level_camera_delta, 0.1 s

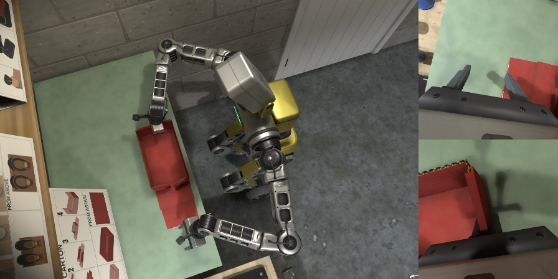R -272 1445 580, -22 97 -7, -31 0 95, 9. L -114 1409 101, -45 88 -15, -31 0 95, 76. Base. Camera 1464, -1 94 35, 100 1 0

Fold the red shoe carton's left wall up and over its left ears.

R498508500499500503499 L503527505500500500500 B500500500
